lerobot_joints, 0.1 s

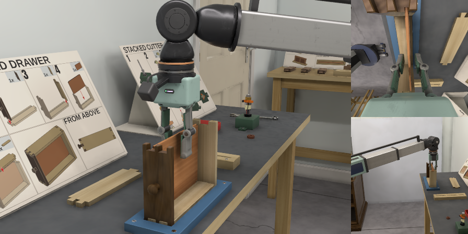R joints -30 96 211 200 0 -97 -60, 796 438 117, 0 0 -100, 100 1 0, 26. Torso joints 616. Camera 449 1099 354, 45 -86 -23, -88 -47 0
{"j1.pos": -30.4, "j2.pos": 96.5, "j3.pos": 210.6, "j4.pos": 200.4, "j5.pos": -0.2, "j6.pos": -96.6, "j7.pos": -60.0, "grip.pos": 27, "t1.pos": 616.1}

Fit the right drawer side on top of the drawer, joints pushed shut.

{"j1.pos": -30.4, "j2.pos": 97.3, "j3.pos": 211.1, "j4.pos": 201.0, "j5.pos": -0.2, "j6.pos": -97.4, "j7.pos": -60.1, "grip.pos": 27, "t1.pos": 616.2}
